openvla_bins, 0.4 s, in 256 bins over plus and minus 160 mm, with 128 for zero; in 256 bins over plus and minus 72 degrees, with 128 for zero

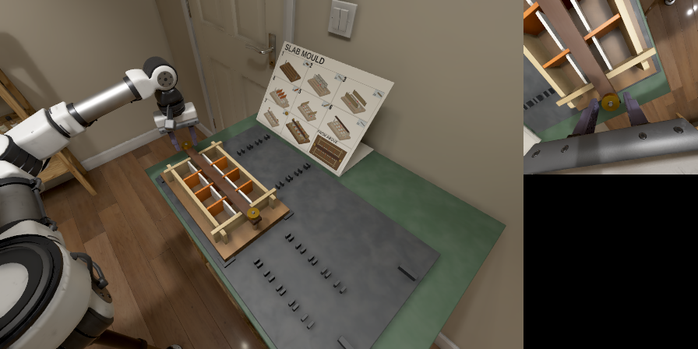R -235 -96 759, 5 66 75, -92 33 -23, 44. Base. Camera 596, -4 -67 -74

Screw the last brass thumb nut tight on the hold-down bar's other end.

127 113 111 128 128 128 102 128 128 128
